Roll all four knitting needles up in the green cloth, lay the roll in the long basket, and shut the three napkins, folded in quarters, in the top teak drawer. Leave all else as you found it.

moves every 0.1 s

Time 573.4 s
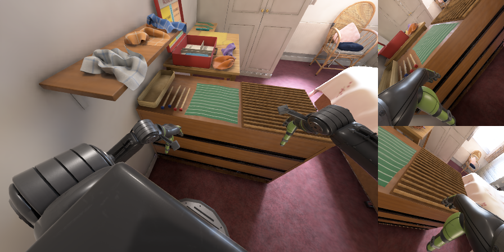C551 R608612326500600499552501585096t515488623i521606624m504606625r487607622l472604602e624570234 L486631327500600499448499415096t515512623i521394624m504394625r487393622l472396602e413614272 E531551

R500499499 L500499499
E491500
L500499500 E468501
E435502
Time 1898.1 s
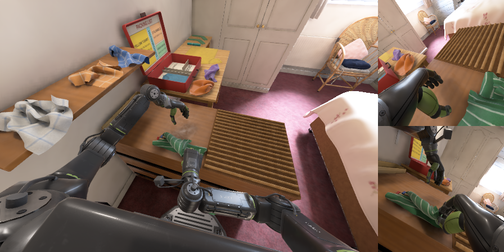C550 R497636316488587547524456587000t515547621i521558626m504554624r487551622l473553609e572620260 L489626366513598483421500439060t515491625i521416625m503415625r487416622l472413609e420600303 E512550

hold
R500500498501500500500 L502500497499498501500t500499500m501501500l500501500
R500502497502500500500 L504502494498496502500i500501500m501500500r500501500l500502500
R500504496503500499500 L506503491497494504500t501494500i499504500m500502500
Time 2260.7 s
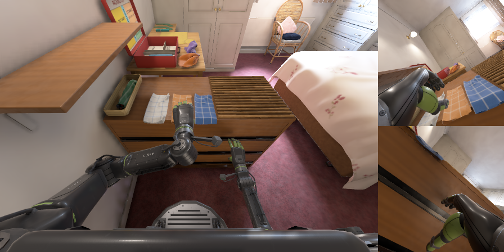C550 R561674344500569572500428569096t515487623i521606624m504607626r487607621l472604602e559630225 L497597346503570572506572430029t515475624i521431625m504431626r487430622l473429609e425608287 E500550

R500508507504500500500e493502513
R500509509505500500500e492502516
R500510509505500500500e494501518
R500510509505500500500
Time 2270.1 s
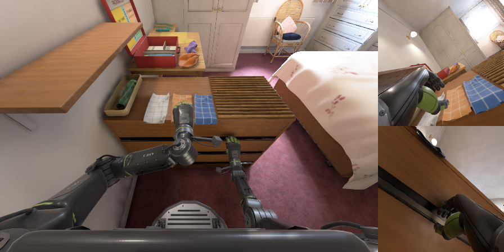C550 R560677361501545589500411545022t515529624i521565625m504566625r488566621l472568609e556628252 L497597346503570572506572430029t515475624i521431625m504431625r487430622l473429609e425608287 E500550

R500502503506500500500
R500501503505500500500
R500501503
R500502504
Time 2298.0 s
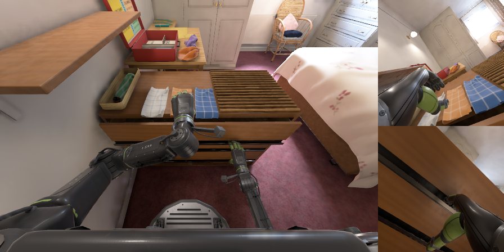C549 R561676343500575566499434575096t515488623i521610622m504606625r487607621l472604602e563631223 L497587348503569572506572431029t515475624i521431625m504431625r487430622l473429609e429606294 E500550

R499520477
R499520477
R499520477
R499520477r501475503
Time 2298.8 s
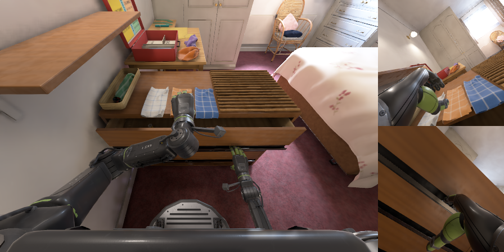C549 R561676333500575566499434575096t515488623i521610622m504606625r487607621l472604602e562629215 L497587348503569572506572431029t515475624i521431625m504431625r487430622l473429609e429606294 E500550

R499520479
R499520479
R499520480
R499520481
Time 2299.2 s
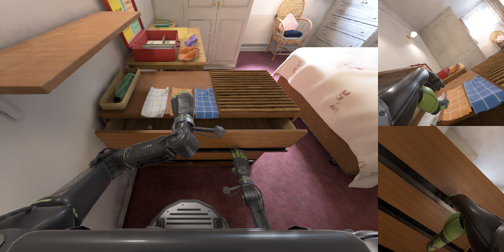C549 R561676330500575566499434575096t515488623i521610622m504606625r487607621l472604602e562628212 L497587348503569572506572431029t515475624i521431625m504431625r487430622l473429609e429606294 E500550

R498520482m501494501
R498521483r502475503
R499520483
R499520484
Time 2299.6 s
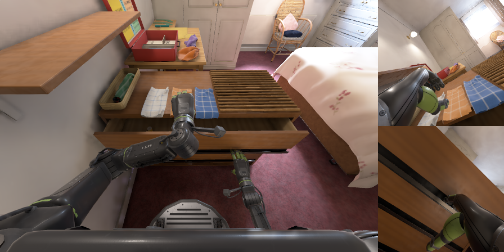C549 R561676328500575566499434575096t515488623i521610622m504606625r487607621l472604602e562628210 L497587348503569572506572431029t515475624i521431625m504431625r487430622l473429609e429606294 E500550

Rm500494501r502475504
hold
hold
Rr502474504
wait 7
Rr502473504
hold
hold
hold
Rm500495501
Ri500481505r502473503
hold
hold
hold
hold
Rr502472503
hold
hold
hold
hold
hold
hold
Rr502472504
hold
hold
hold
hold
Rm501495501
hold
hold
hold
Rr502471503
hold
hold
hold
hold
Rm500495500
hold
hold
Rm500495501
hold
hold
hold
hold
hold
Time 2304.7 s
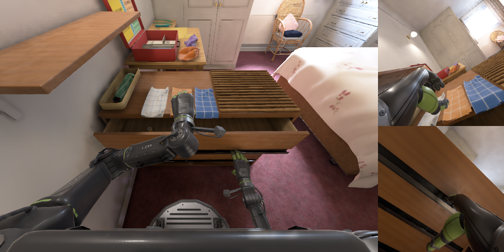C549 R561676327500575566499434575096t515488623i521610622m504606625r487607621l472604602e562628209 L497587348503569572506572431029t515475624i521431625m504431625r487430622l473429609e429606294 E500550

Le498496505
Le494488511
Le492481514
Rr502471503 Le492478514
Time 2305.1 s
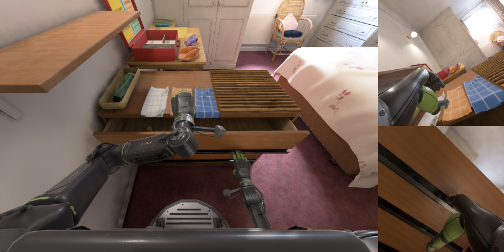C549 R561676327500575566499434575096t515488623i521610622m504606625r487607621l472604602e562627209 L497586348502569572506572431029t515475624i521431625m504431626r487430622l473429609e427601298 E500550

hold
hold
hold
hold
R499520487m500496501
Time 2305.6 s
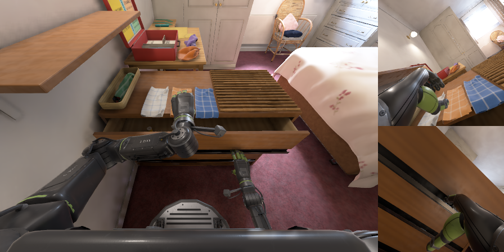C549 R561676327500575566499434575096t515488623i521610622m504606625r487607621l472604602e562627209 L497587348502569572507572431029t515475624i521431625m504431626r487430622l473429609e425598300 E500550

R499520485
R498520484
R498520483
R499521482r502470503
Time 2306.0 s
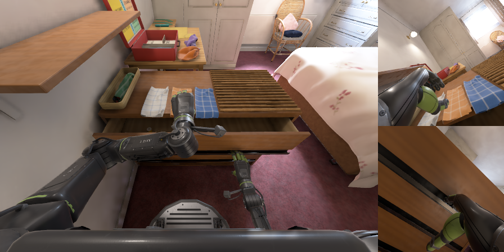C549 R561676326500575566499434575096t515488623i521610622m504606625r487607621l472604602e562627208 L497587348503569572506572431029t515475624i521431625m504431626r487430622l473429609e425598300 E500550

R499521481
R499520480i501481505
R499520480
R498521479
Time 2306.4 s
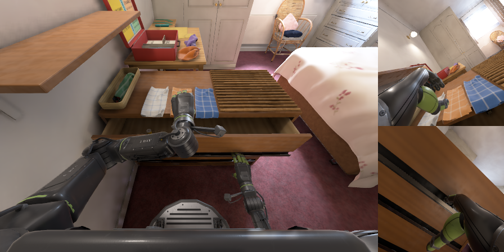C549 R561676323500575566499434575096t515488623i521610622m504606625r487607621l472604602e562626206 L497587348503569572506572431029t515475624i521431625m504431626r487430622l473429609e425598300 E500550

R498521479
R499521478
R499521477r503470503
R498521476
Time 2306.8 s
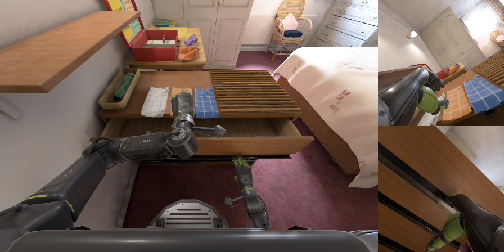C549 R561676318500575566498434575096t515488623i521610622m504607625r487607621l472604602e561625202 L497587348503569572506572431029t515475624i521431625m504431625r487430622l473429609e425598300 E500550

R498521476
R498521476
R498521476
R498521476m501495501
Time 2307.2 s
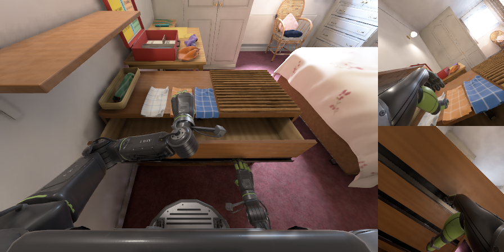C549 R561676314500575567499433575096t515488623i521610622m504607625r487607621l472604602e560623199 L497587348503569572506572431029t515475624i521431625m504431626r487430622l473429609e425598300 E500550

R498521475
R498521475
R498521476r503469504
R498521476
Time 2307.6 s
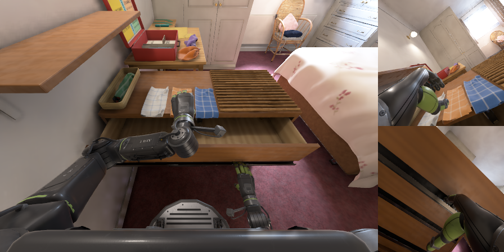C549 R561676309500575567499433575096t515488623i521611622m504607625r488608621l472604602e560621195 L497587348503569572506572431029t515475624i521431625m504431626r487430622l473429609e425598300 E500550

R498521476
R498521476
R498521477
R498521477r502468503
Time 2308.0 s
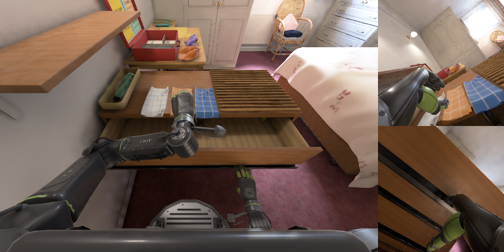C549 R561676304500574567499433574096t515488623i521611622m504607625r488608621l472604602e559619192 L497587348503569572506572431029t515475624i521431625m504431626r487430622l473429609e425598300 E500550

R498521478m500494500r502467503
R498521479i501480506
R498521479
R498521479m500493501
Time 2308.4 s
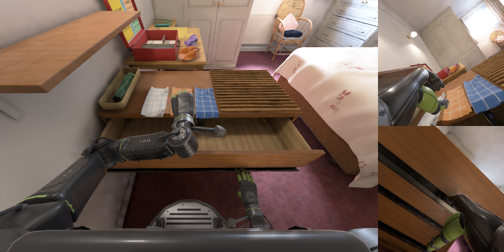C549 R561676301500574567499433574096t515488623i521611622m504607625r487608621l472604602e559617189 L497587348503569572506572431029t515475624i521431625m504431625r487430622l473429609e425598300 E500550

R498521480493501501500
R498521481i502480506
R498521482
R498521482r503466503
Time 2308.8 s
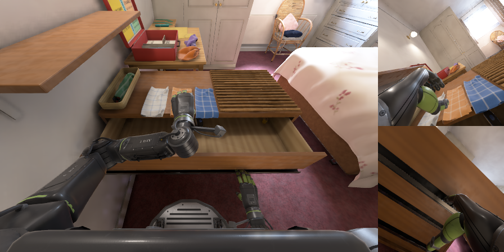C549 R561676298500574567499433574096t515488623i521611622m504607625r487608621l472604602e559616188 L497587348503569572506572431029t515475624i521431625m504431626r487430622l473429609e425598300 E500550

R498521483
hold
Rm500492502
hold
hold
hold
hold
hold
hold
hold
hold
hold
Rm501491501
hold
hold
hold
hold
hold
hold
Rm500491501
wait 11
R498521483
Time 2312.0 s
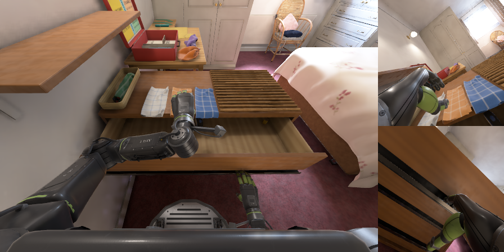C549 R561676298500574567499433574096t515488623i521611622m504607625r487608621l472604602e559615187 L497587348503569572506572431029t515475624i521431625m504431625r487430622l473429609e425598300 E500550

R498521479
R498520475i501480506
R498520475
R498520476
